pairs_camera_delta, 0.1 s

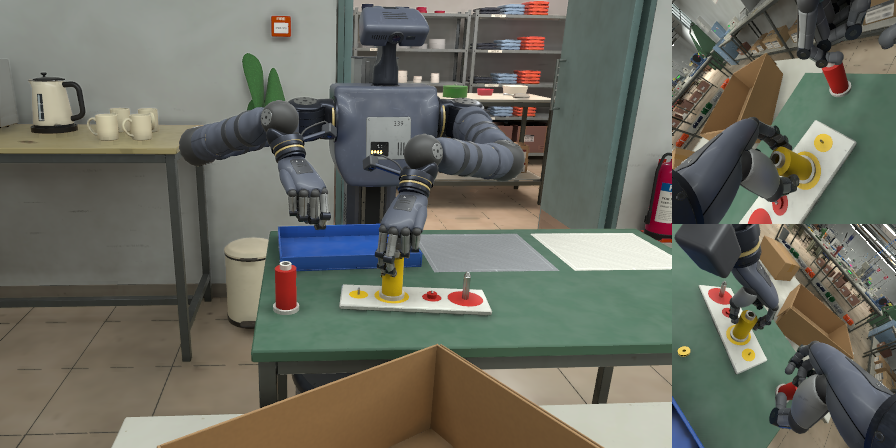R -47 8 1048, -1 95 31, 50 27 -82, 17, tips 17 24 107, 17 70 108, 6 44 74, -10 40 66, -22 40 59. L 106 76 1025, -1 95 31, 43 -27 86, 33, tips 15 -20 124, 24 -68 126, 6 -68 125, -10 -43 56, -22 -42 51. Base. Camera 465, 1 -95 -31

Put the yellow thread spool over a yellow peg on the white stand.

R: position x=+28 y=+14 z=+19 rotation rx=+0.1 ry=-8.6 rz=-2.8 grip=-1 thumb thumb_x=+0 thumb_y=+0 thumb_z=+0 index index_x=+0 index_y=+0 index_z=+0 middle middle_x=+0 middle_y=+0 middle_z=-1 little little_x=+1 little_y=+0 little_z=+0 | L: position x=+0 y=-2 z=-1 grip=+6 thumb thumb_x=+0 thumb_y=+3 thumb_z=+0 index index_x=+0 index_y=-4 index_z=+0 middle middle_x=+0 middle_y=-4 middle_z=+0 ring ring_x=+0 ring_y=+0 ring_z=+0 little little_x=+0 little_y=+0 little_z=+0 | base forward=+0 left=+0 turn_left=+0.0
